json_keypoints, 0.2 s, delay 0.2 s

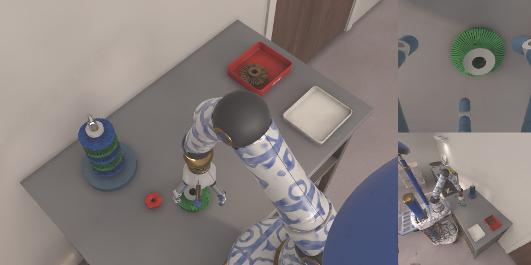R 415 5 81, 0 0 -100, 98 22 0, 122, tips 0 -69 147, 60 34 146, -60 35 147. Base. Camera -2 368 1232, 41 -36 -84, -70 -71 -3
{"arm": {"points": [414.3, 5.3, 201.5, 345.3, -10.2, 81.3, 484.1, 20.4, 81.7], "thumb": [0.0, -68.9, 146.5], "index": [59.6, 34.3, 146.2], "middle": [-60.1, 35.0, 146.7]}, "base": [0.0, 0.0, 0.000]}

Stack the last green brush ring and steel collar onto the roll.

{"arm": {"points": [413.4, 5.3, 195.6, 344.4, -10.1, 75.5, 483.0, 20.4, 75.8], "thumb": [0.0, -68.4, 146.5], "index": [59.4, 35.0, 146.3], "middle": [-60.6, 35.6, 146.2]}, "base": [0.0, 0.1, 0.000]}
